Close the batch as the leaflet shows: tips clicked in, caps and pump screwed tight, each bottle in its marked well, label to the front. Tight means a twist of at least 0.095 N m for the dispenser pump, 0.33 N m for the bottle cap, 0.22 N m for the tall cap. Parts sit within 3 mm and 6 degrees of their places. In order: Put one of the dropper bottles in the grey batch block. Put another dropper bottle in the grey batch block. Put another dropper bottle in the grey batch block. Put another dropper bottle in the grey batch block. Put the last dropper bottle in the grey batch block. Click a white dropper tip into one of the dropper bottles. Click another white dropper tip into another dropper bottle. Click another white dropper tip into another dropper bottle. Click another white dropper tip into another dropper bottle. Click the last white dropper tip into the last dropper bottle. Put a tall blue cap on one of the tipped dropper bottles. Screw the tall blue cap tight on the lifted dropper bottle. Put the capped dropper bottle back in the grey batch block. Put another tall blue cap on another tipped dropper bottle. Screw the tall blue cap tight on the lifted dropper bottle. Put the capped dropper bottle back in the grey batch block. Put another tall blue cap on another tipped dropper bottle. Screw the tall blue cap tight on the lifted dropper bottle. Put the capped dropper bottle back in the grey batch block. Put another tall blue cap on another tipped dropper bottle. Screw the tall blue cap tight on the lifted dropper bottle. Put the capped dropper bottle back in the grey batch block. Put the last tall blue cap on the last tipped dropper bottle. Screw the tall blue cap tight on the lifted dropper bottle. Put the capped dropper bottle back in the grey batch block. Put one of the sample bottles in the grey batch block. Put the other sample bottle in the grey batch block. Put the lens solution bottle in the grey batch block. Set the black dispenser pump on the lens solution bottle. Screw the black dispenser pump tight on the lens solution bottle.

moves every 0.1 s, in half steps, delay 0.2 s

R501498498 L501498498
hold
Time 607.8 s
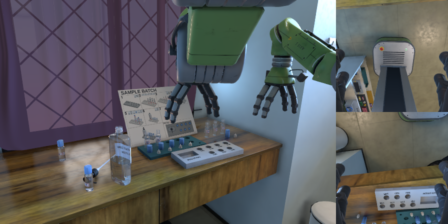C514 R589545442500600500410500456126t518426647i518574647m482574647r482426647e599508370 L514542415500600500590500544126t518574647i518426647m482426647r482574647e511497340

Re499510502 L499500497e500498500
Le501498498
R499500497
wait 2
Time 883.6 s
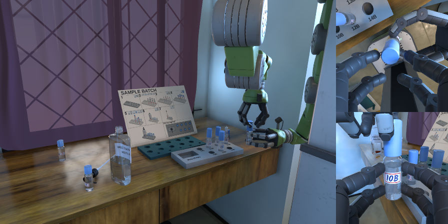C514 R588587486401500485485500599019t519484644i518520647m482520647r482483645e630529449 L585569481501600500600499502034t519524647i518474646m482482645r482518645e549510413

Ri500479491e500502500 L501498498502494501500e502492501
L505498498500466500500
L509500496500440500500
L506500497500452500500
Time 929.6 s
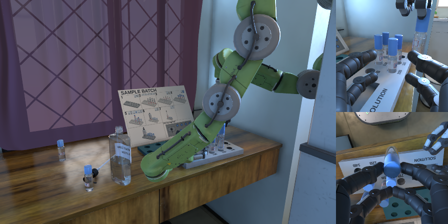C514 R552568477499600500404499470016t519485646i518517646m482505641r482496641e623523450 L527587467565500576576500435042t518529647i518471647m482471646r482528646e533529403

R566494533500596500500i499456470
R555494550500598500500i499455470
R537494563498598499500i499455470
R521494570498596499500t501532482i499455470
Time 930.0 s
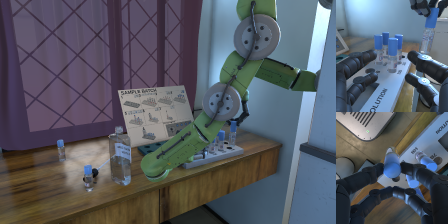C514 R567566481499600500408499540016t518485646i518517646m482505641r482496641e634519445 L527587467565500576576500435042t518529647i518471647m482471646r482528646e533529403

R509494575500596500500i499455470
R504494577501596498500i498455470
R501498578501596498500i498455470
R500508575500598500500i498455470
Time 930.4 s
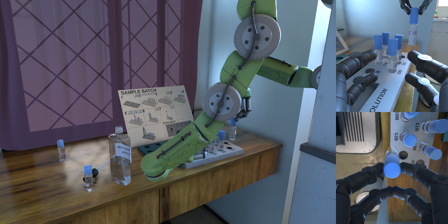C514 R572566495499600499456500590016t519485646i518517646m482505641r482496641e631516446 L527587467565500576576500435042t518529647i518471647m482471646r482528646e533529403

R501528562502598501500i499456470
R500548546502592501500i499456470
R501554523502566501500i499456470
R501546507502540501500i499455470
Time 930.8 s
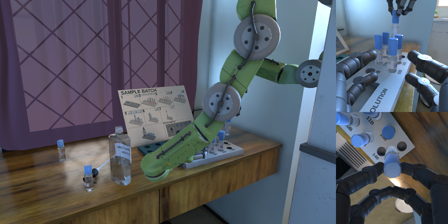C514 R572568511499600499525501597016t519485646i518517646m482505641r482496641e624514454 L527588468565500576576500435042t518529647i518471647m482471646r482528646e533529403

R501528498i499455470
R501510498502504501500i499455470
Ri499456470
Ri499456470
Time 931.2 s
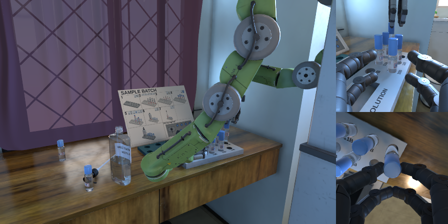C514 R572577514499600499556501583016t519485646i518517646m482505641r482496641e623516455 L527588468565500576576500435042t518529647i518471647m482471646r482528646e534529403

hold
hold
R499498497
hold
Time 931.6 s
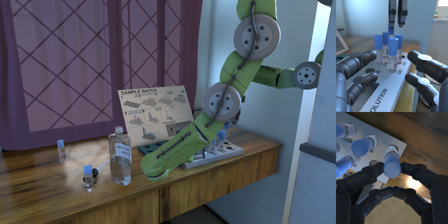C514 R572578514499600500556501583016t519485646i518517646m482505641r482496641e623516455 L527588468565500576576500435042t518529647i518471647m482471646r482528646e533529403

hold
hold
hold
hold
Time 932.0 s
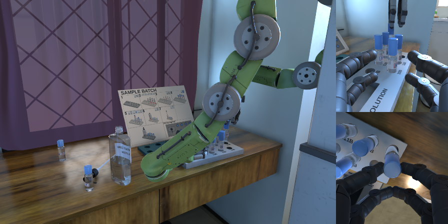C514 R572577514499600500556501583016t519485646i518517646m482505641r482496641e623516455 L527588468565500576576500435042t518529647i518471647m482471646r482528646e533529403

Rt499531483i499455470r500529480
hold
R501498498
hold
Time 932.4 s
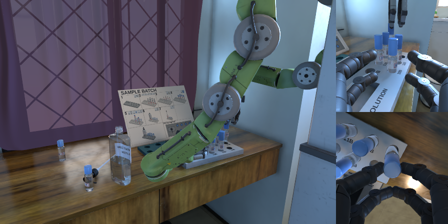C514 R572577514499600500556501583016t519485646i518517646m482505641r482496641e623516455 L527588468565500576576500435042t518529647i518471647m482471646r482528646e533529403

hold
hold
hold
Ri499456471m500471480
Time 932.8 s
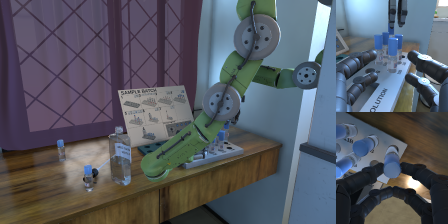C514 R572577514499600500556501583016t518485646i518517646m482505641r482496641e623516455 L527588468565500576576500435042t518529647i518471647m482471646r482528646e533529403

hold
hold
R501512498503502499500e500490500 Le483484507
R500526500504502497500e500494500
